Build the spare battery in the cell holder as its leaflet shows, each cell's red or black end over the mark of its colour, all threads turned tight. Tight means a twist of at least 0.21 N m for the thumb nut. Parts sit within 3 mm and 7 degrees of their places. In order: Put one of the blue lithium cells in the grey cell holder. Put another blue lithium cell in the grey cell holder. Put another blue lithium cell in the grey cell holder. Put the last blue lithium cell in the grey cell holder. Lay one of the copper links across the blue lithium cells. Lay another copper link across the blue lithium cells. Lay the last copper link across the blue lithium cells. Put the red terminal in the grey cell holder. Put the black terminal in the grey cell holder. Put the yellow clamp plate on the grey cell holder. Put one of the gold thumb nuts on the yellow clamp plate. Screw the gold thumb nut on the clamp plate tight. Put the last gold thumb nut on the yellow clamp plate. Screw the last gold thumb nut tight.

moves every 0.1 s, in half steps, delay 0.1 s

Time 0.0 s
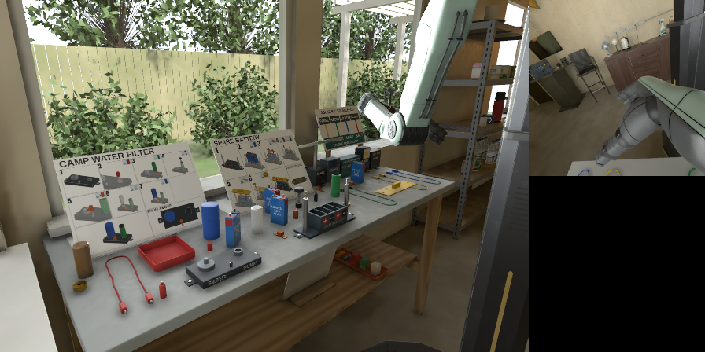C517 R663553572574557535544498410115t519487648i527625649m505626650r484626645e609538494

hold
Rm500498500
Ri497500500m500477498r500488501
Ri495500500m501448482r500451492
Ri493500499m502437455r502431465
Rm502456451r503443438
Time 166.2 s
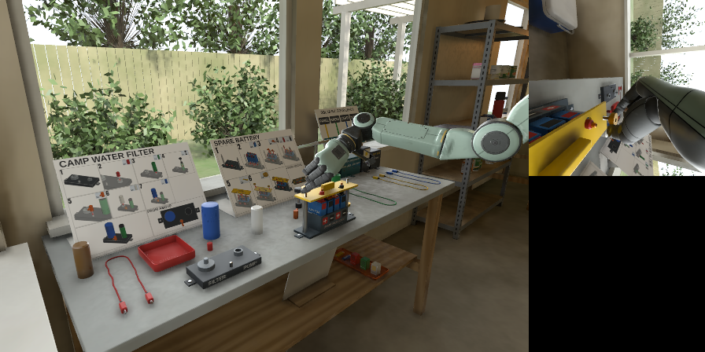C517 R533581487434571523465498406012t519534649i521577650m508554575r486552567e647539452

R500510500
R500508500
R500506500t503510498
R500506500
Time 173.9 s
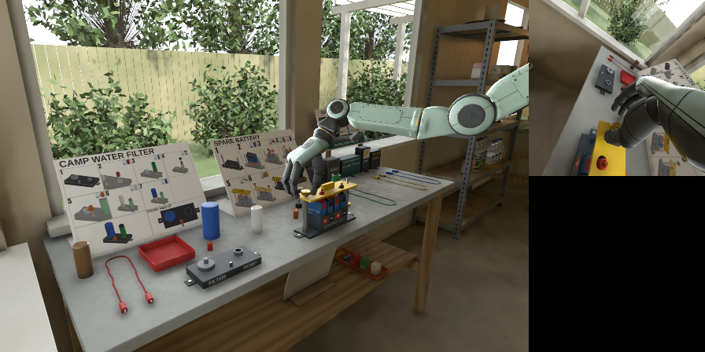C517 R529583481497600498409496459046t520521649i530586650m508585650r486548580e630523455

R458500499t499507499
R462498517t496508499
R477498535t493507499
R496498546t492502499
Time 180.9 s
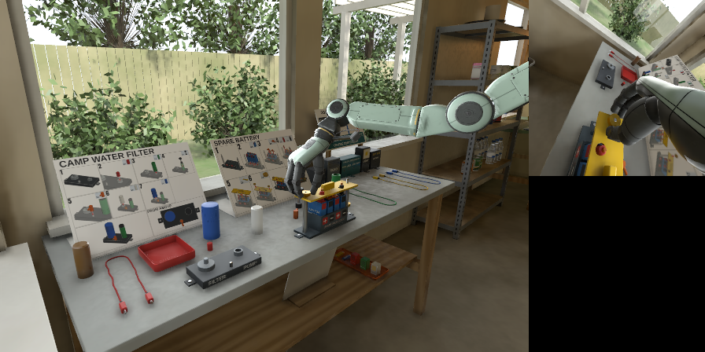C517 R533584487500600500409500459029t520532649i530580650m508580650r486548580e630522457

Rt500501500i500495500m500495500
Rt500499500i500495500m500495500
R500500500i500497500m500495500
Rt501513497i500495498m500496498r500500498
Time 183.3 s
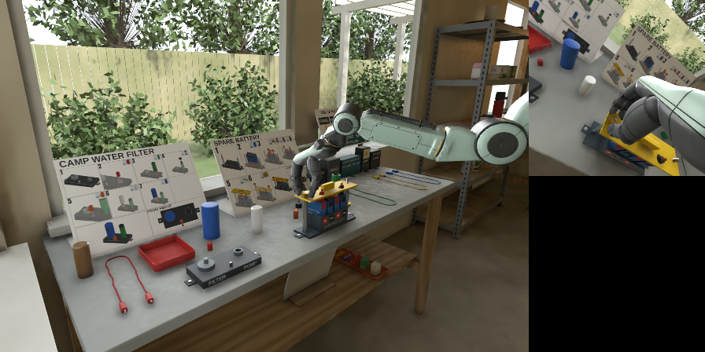C517 R533584487499600500443499582019t518536648i532574650m507575650r486552567e635536436

R500498500500536498500
R500498500500536500500
R502498500500534500500t507530490i497485495
R502498502500534500500
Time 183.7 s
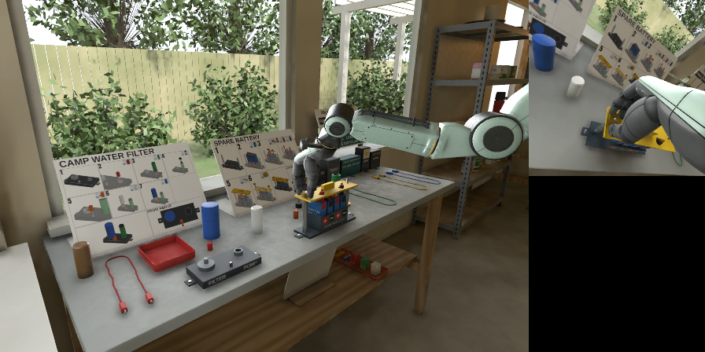C517 R532584487499600500464500593019t516536648i532574650m507576650r486552567e631533435

R502498502500536498500t509530489m500484493
R504498501500536498500
R504498501498536500500
R504498501498530500500
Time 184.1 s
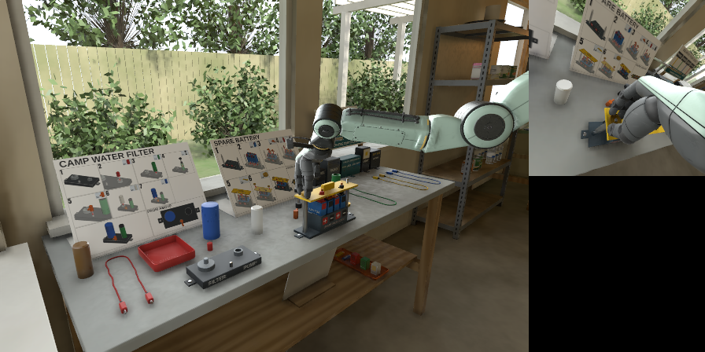C517 R532584487499600500493500600018t519537648i531572649m508577650r486552567e622524434

R506498501500516498500
hold
hold
Rt505518495i498493498m499489496
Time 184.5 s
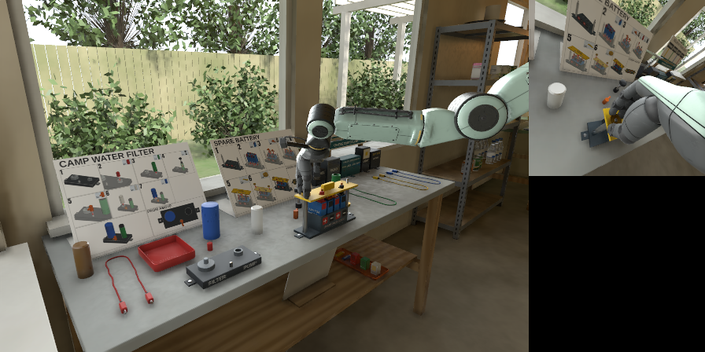C517 R532584487500600500500500600018t518537648i531571649m508577650r486552567e620522434

Rt501503499i500499499m500498499
Rt500499500i500501500m500501500
hold
Ri499500500m500501500
R502500498t500500499i499500500m500501500
Rt500497500i500503500m500504500
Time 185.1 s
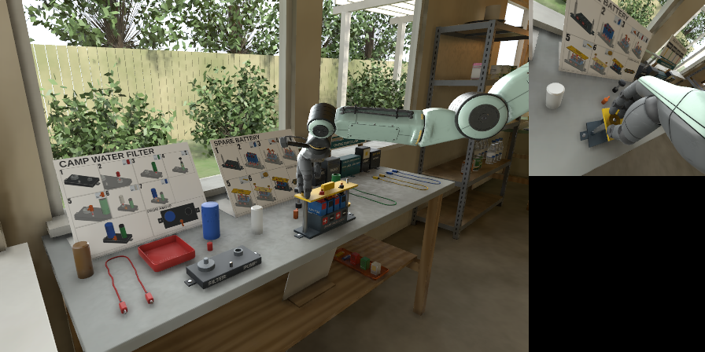C517 R533584487500600500501500600024t519534649i532574650m508578650r486552567e620522434

Rt500493500i500509500m500507500r500498505
Rt500492500i499513499m500507499r500497508
Rt501495500i499509500m500504500r500497508
Rt501499500i499503500r500499507
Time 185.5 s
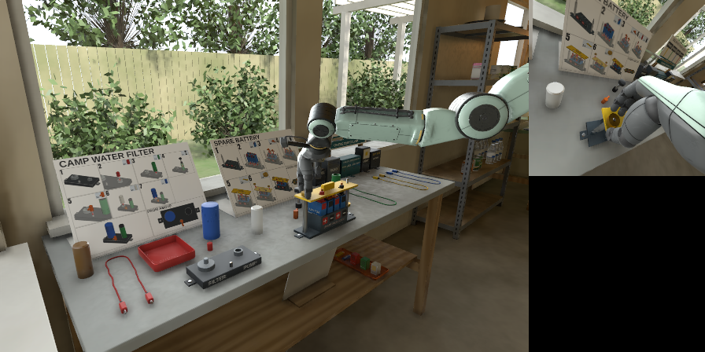C517 R533584487500600500501500600041t519526648i531586649m508586650r486548575e620522434

hold
Rr500500503
hold
Rr500500501
hold
R500502500500490500500
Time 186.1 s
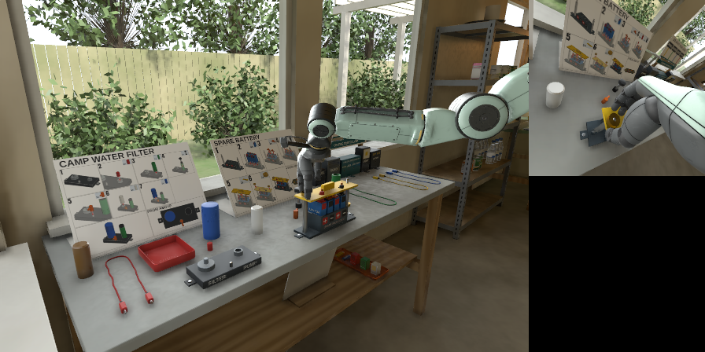C517 R533584487500600500500500600040t519527648i530586650m508586650r486548580e620522434

R500502500500466500500
R500500500500448500500
R502498502500442502500
R502498502500440502500
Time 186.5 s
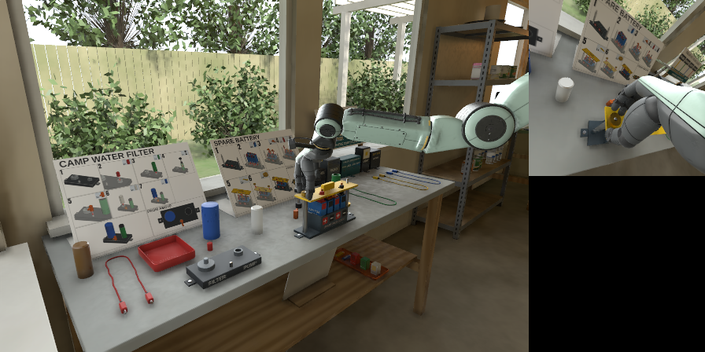C517 R533584487500600500472500596040t519527648i530586650m508586650r486548580e629532435

R500500500500436500500
R500500500500436500500
R500500502500438502500
R500500502500438502500
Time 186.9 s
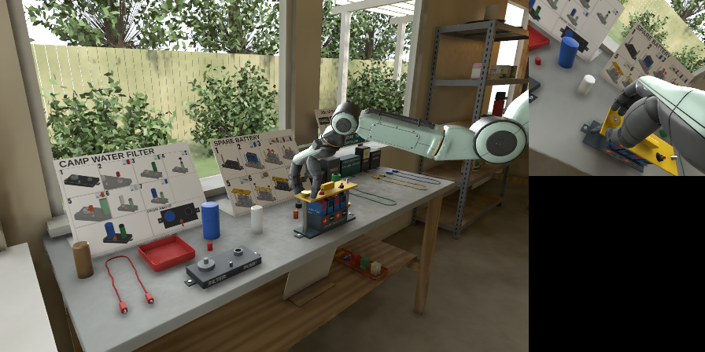C517 R533584487501600501430500572040t519527648i530586650m508586650r486548580e637538438

R500498502498438502500
R502500502498454502500
R500500502500480502500
hold
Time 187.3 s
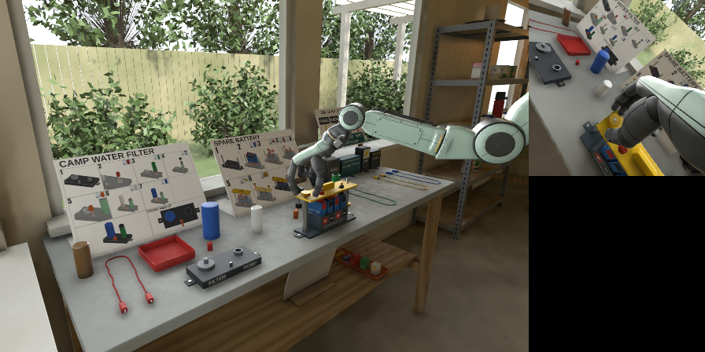C517 R533584487500600501409500541040t519527648i530586650m508586650r486548580e639538442

R500500498498500500500
Rt500503500i500498500m500496499
Rt500505500i500496500m500494499
Rm500495500
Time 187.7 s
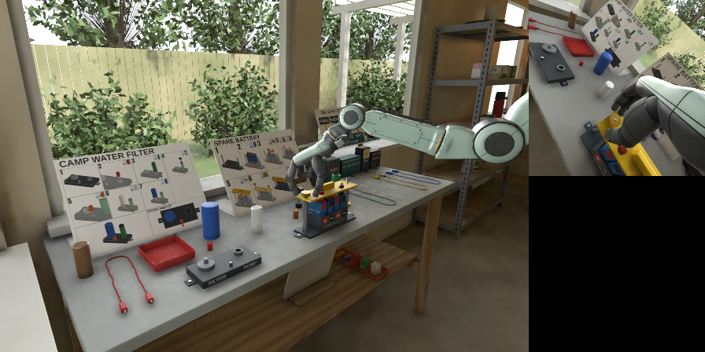C517 R533584487500600500408500539039t519527648i530586650m508585650r486548580e639538442

Rt500504500i500496500m500496500
Rt500503500i500496500m500496500
Rt500503500m500495500
Rt500504500i500496500m500496500
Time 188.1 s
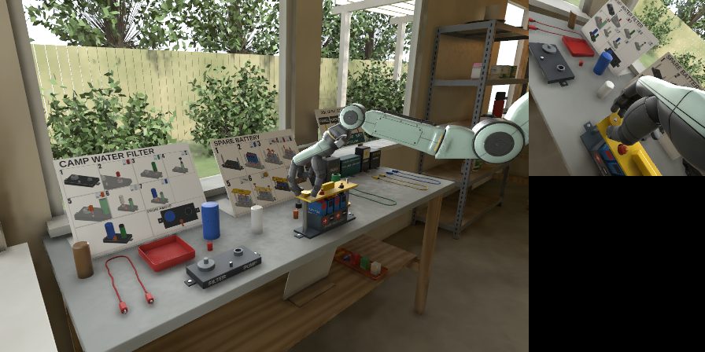C517 R533584487500600500408500540028t520533649i530580650m508578649r486548580e639538442

Rt500501500i500496500m500501500
Rt500499500i500496500m500501500
Ri500499500
Rt501512497i500497499m500494498r500500499
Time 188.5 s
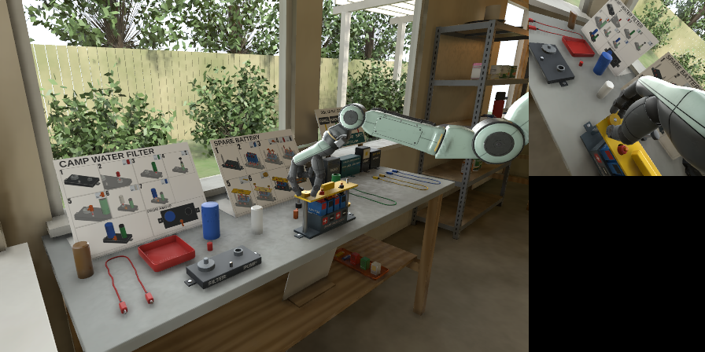C517 R533584487500600500408500540023t520534648i531576650m508577650r486548580e639538442

Rt502521494i499492497m499490496r500500496
R500500500500508500500t501519495
R500498500500522500500t501520494i499491497m499490496r500500496
R500498500500530500500t502521494r500500497
R500498502500534500500r500500497
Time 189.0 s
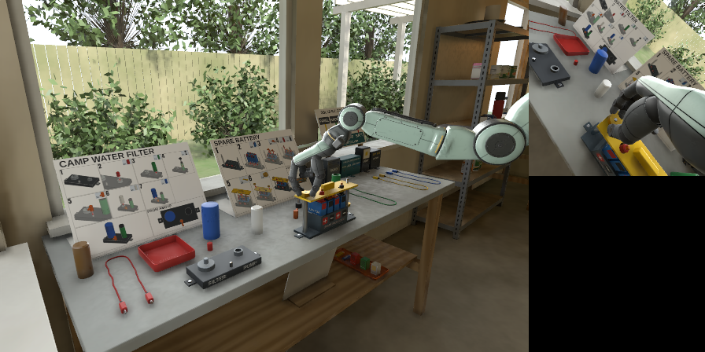C517 R533584487500600500415500552020t518536648i531574649m508576649r486548574e639538440

R500498502500536500500r500501497
R500498502502536500500t505523492i498492497m500487495r500501497
R500498502502534500500t506526491i498491497m500486494r500501497
R500498500500534500500t507528490i498490497m499485494r500501497
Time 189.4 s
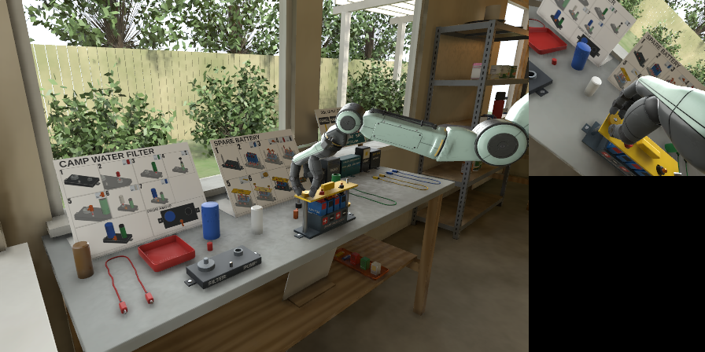C517 R533584487499600500429500571019t516537648i531573649m508576649r486549571e637538438

R500498500500534498500t509528490m499485494
R500498502500534498500i497490497r500501498
R502498502500536500500r500502499
R502498502500536500500
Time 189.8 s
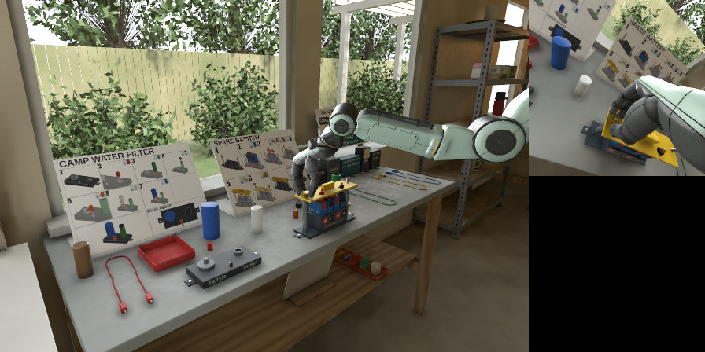C517 R532584487499600500453500588017t515538647i531573649m508576650r486551568e632534435

R504500502500536498500t512527490i497490496
R504500502500536498500
R504498502500536498500
R506498503500538498500t514527490m499484493
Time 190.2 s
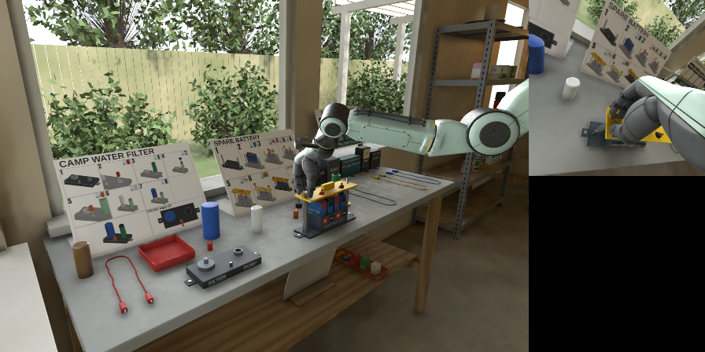C517 R532584487499600500474500597017t514538647i531572648m508576650r486552568e628531434

R506500503500538500500
R506500503498536500500
R506500503498538498500t516528490
R506500503500538498500
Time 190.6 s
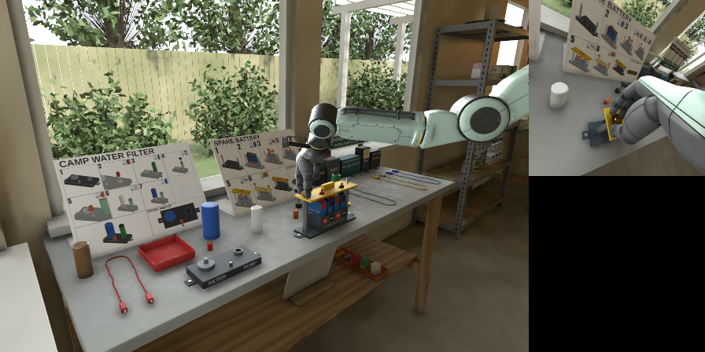C517 R532584487499600500504500600018t513537647i531572648m507577650r486552568e618520434

R508500501500530498500
hold
R500500500498506500500t516529489i497487496m500487494
R498500502i497486495m501491496
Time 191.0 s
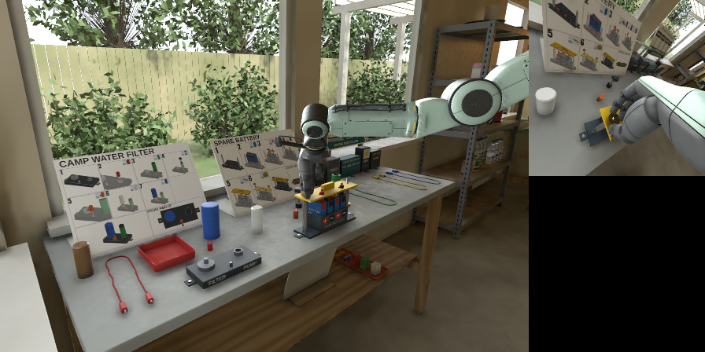C517 R533584487500600500517500599017t517537648i531575649m507571648r486552568e615514435

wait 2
Rt511522493i498488497m500493497
Rt504508498i499496499m500498499
Rt500499500i499500500m499500500
R496500501500500500500i500501500m500501500
